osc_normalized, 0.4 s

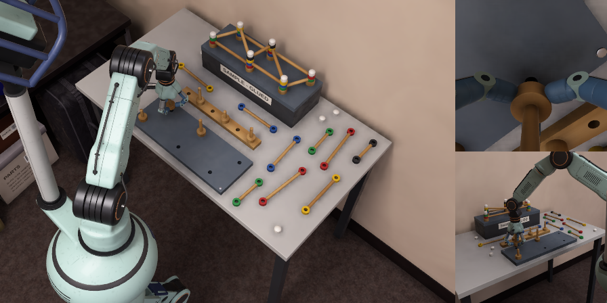R 466 299 46, 0 0 -100, 96 30 0, 28, tips 0 -22 132, 19 11 131, -19 11 131. Base. Camera -245 -716 1576, 39 39 -83, 70 -71 -1

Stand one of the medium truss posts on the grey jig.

[-0.003, 0.001, -0.015, -0.011, 0.033, 0.000, 0.81, 0.000, 0.000, 0.000, 0.000, 0.000, 0.000, 0.000, 0.000, 0.000, 0.000, 0.000, 0.000]
